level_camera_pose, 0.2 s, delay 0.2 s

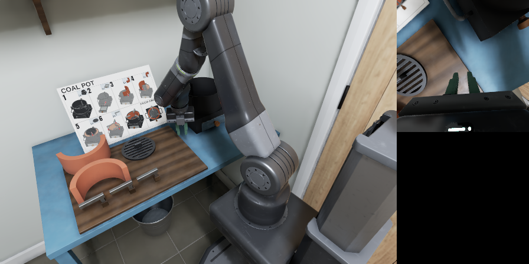R -90 628 794, 0 100 9, 100 -1 6, 21. Base. Camera 1473, -2 62 78, 100 3 0
R478657448500600509600499506021 B500500500

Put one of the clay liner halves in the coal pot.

R453653439501600506598500480027
